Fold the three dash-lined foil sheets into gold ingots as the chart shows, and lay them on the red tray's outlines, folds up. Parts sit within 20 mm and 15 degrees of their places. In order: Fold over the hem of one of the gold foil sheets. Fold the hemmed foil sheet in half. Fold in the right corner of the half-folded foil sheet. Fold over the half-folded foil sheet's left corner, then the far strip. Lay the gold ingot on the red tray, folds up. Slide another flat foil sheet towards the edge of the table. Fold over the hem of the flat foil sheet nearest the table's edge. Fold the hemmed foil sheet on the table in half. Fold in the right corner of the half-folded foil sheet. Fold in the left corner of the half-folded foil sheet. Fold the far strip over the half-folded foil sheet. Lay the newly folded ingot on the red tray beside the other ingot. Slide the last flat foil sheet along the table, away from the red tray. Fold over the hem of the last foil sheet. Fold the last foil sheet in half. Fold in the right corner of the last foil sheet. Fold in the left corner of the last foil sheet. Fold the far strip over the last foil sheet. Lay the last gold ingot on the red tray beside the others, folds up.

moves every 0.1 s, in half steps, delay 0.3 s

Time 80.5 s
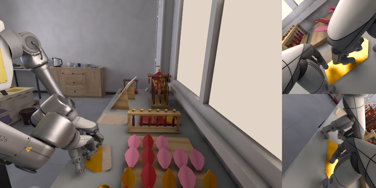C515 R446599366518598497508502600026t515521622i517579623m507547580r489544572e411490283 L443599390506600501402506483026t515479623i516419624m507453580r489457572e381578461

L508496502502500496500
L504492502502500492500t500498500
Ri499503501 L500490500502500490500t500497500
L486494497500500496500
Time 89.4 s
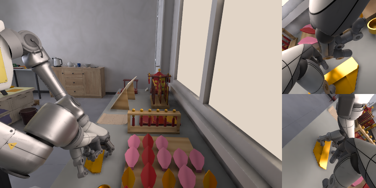C515 R456587350518598496509502600027t515521623i517581624m507547580r489544572e407479276 L455597375496600500401496486026t515479622i517420624m507453580r489457572e395575447

Lt500498500i500502500
L500506500t501495500i501506500
L500512500t501492500i501509500
Lt502490500
L498502500t501495500i501505500
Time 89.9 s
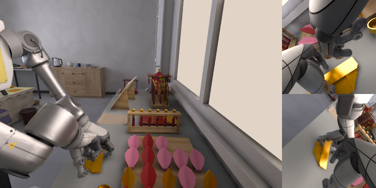C515 R456587350518598496509502600027t515521623i517581624m507547580r489544572e407479276 L455598375496600500401496486025t515478622i517421624m507453580r489457572e395575447

L498504500500502500500t500500499i500502499
Lt500498499i501504499m500500498r500500498
Lm500500496r500500497
Lt500496499r500500497
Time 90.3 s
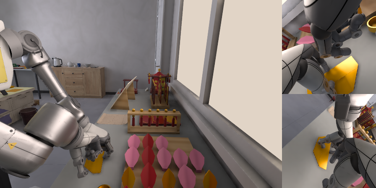C515 R456587350518598496509502600027t515521623i517581624m507547580r489544572e407479276 L455599375497600500401497486013t516470623i518428624m507453580r489457572e395575447

L496500502m500500497r500500497
L498494502i500503499m500500497r500500497
L498486500e512496501
L498476500i500503499m500500497r500499497
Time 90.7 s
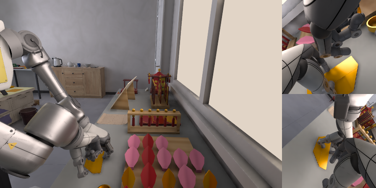C515 R456587350518598496509502600027t515521623i517581624m507547580r489544572e407479276 L456599375497600500401497487014t516471622i518429623m507453576r489457569e395575447

L498472506
L499470530
L500470558
L502468586500502500500e493488572
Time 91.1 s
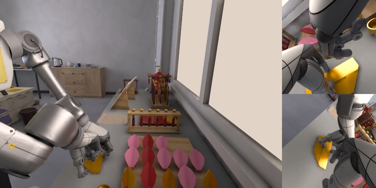C515 R456587350518598496509502600027t515521623i517581624m507547580r489544572e407479276 L455597375497600500401497487012t516470622i518429623m507453573r489456566e396575447

L502464604500504500500e490484588
L501464612500504500500e484480593
L499468614e476478595
L497476614500502500500e468472595
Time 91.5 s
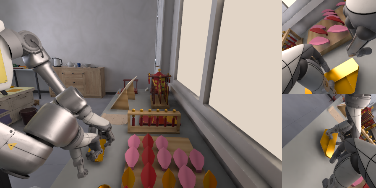C515 R456587350518598496509502600027t515521623i517581624m507547580r489544572e407479276 L456589389497600500401497488012t516469622i518430623m507453572r489456564e394573461

L495482614500504500500e460468596
L495486614e452464596
L495490616502502500500e446458594
L497494616502502500500
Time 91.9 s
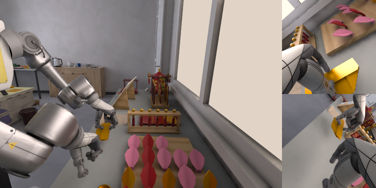C515 R456587350518598496509502600027t515521623i517581624m507547580r489544572e407479276 L456584414497600499401496490012t516469622i518430623m507453572r489456564e387567482

L503496614502502500500
L515500613502502500500
L531504609500504498500
L550508600
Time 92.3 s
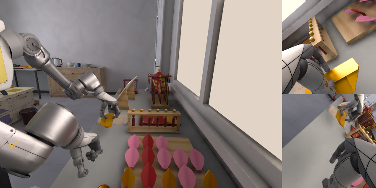C515 R456587350518598496509502600027t515521623i517581624m507547580r489544572e407479276 L455582435496600499400496492012t516469622i518430623m507453572r489456564e377560497

L566512591500502498500
L581512575502502500500
L594508558502504500500
L607502534e579482489
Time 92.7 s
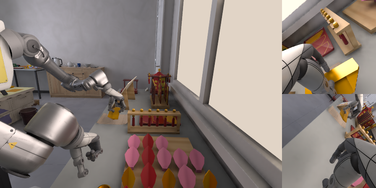C515 R456587350518598496509502600027t515521623i517581624m507547580r489544572e407479276 L462583459496600499400496495012t516469622i518430623m507453572r489456564e369550510

L613496515500502498500
L616490503
L614488495500504498500
L614490491
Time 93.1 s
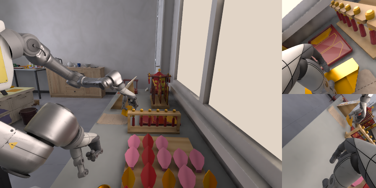C515 R456587350518598496509503600027t515521623i517581624m507547580r489544572e407479276 L485586472495600500400495497012t516469622i518430623m507453572r489456564e385544510

L616494491502502496500
L613510489502502496500
L603526486502504498500
L575534489
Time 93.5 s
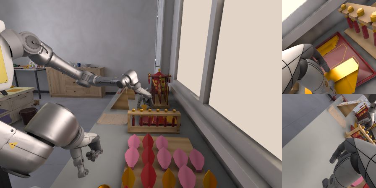C515 R456587350518598496509503600027t515521623i517581624m507547580r489544572e407479276 L510584472495600499400495500012t516469622i518430623m507453572r489456564e405541500

L544532490502502496500
L518520491
hold
hold
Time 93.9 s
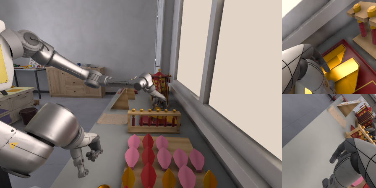C515 R456587350518598496509503600027t515521623i517581624m507547580r489544572e407479276 L528589472495600500400495501012t516469622i518430623m507453572r489456564e418539489

hold
hold
hold
hold
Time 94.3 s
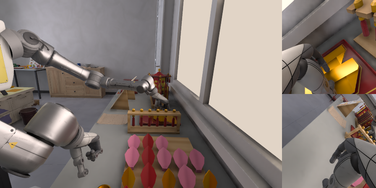C515 R456587350518598496509503600027t515521623i517581624m507547580r489544572e407479276 L530592471497600500400497502012t516469622i518430623m507453572r489456564e419540486

L496496496
hold
hold
hold
L498518500
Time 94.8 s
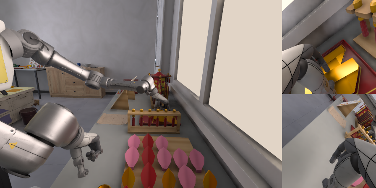C515 R456587350518598496509503600027t515521623i517581624m507547580r489544572e407479275 L530592470497600500400497502012t516469622i518430623m507453572r489456564e419540486

L498536500500498500500
L498534500
L498516500
L498506500
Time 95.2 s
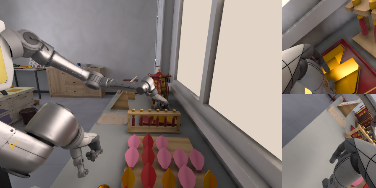C515 R456587350518598496509503600027t515521623i517581624m507547580r489544572e407479276 L530596470497600500400497501012t516470622i518430623m507453572r489456564e419542485

hold
hold
Lt500497500i500503500r500499499
Lt500499500i500500501m500500502r500500501
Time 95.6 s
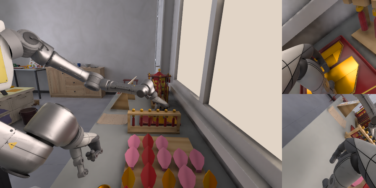C515 R456587350518598496509502600027t515521623i517581624m507547580r489544572e407479276 L531598470497600500400497501012t516470622i518430622m507453572r489456564e419542484

Lt499505500i499494501m500500506r500501505
Lt499508500i499490501m500500507r500502507
Lt498509500i498489501m500500506r500501506
Lt499508501i499492501r500500503
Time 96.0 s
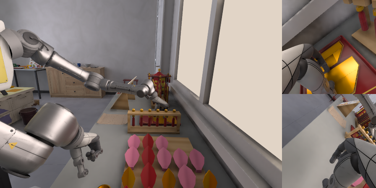C515 R456587350518598496509502600027t515521623i517581624m507547580r489544572e407479276 L531598470497600500400497501013t516470622i518430622m507453573r489455565e419542484

Lt499506501i499494501
Li499495501
L496502498i499495501
Lt500501501
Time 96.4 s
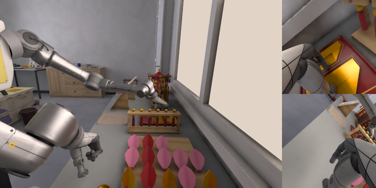C515 R456587350518598496509502600027t515521623i517581624m507547580r489544572e407479276 L531598471497600500400497501027t515480622i517421623m507453580r489457572e419542484

hold
Lt500500501i500497502
Li500498502
Lt500500501
R496498502500502500500 L496502500i499499501
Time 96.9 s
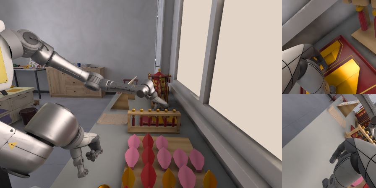C515 R456587350518598496509502600027t515521623i517581624m507547580r489544572e407479276 L531598470497600500400497501028t515480622i517418623m507453580r489457572e419542484

R482494509502514500500 L496496500
R465488521506530500500 L496488500t500499500
R447488530508544500500 L496474498i500500501
R436490535510554500500 L494460498500502500500t500499499i500502499
R430494539510558498500e495536488 L476450499500508502500
